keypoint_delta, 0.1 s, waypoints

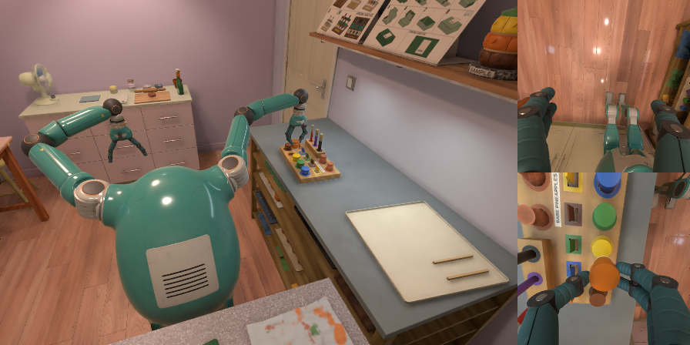R 200 657 1258, -2 100 -2, -93 -3 -38, 32, tips 0 -25 145, 12 24 146, -12 23 146. L -602 647 1073, 0 100 0, 94 0 35, 126, tips 0 75 145, 12 -74 147, -12 -74 147. Base. Camera 796, 1 56 83, 100 -1 0

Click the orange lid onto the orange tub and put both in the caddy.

R500520530486500494514500506t500516495i500488497m500487496 L500500500 B500500500
